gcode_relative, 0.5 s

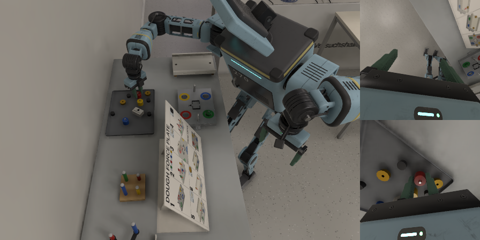R 500 -397 28, 0 1 -100, -99 -17 0, 29. L 435 348 288, 0 0 -100, 0 -100 0, 110. Base. Camera 974 493 1006, -41 -48 -77, -75 66 -1

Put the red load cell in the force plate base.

T1 G91 G1 X-6.9 Y20.8 Z75.6 A0.0 B0.0 C0.0 S0.6
